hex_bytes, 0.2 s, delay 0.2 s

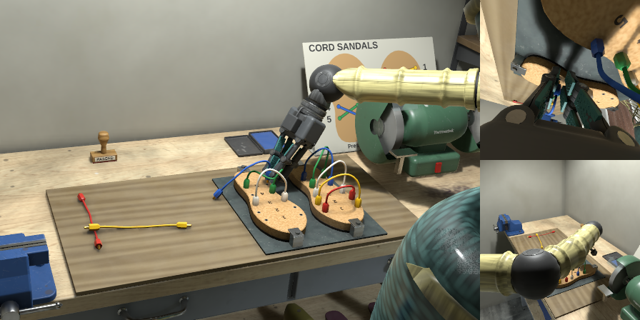R 145 733 1389, -43 85 -31, 59 1 -80, 13. Camera 1652, 4 46 89, 100 -8 0

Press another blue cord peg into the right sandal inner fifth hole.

81E7FE828800800800FFF
